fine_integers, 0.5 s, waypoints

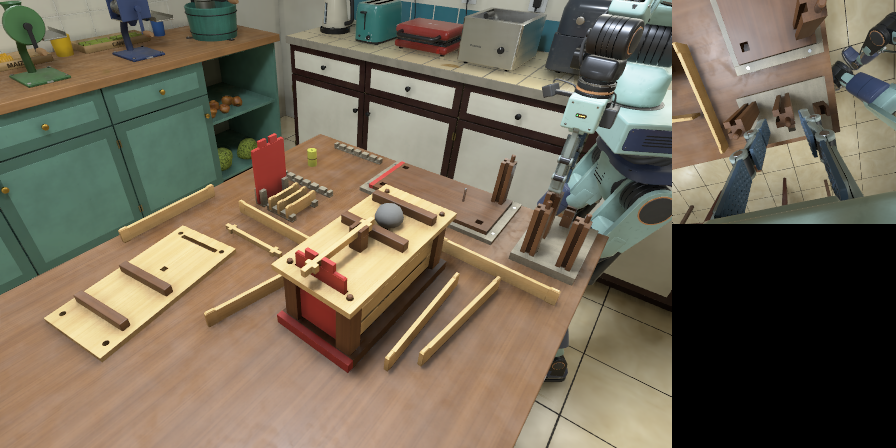R 273 337 172, 0 1 -100, -50 -87 -1, 46. Base. Camera 635 1175 625, 12 -79 -60, -99 -15 0
27264,33746,17237,-30293,8085,27,4562,0,0,0

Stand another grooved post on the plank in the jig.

27307,33780,12765,-30272,8226,35,4561,-19,10,-1
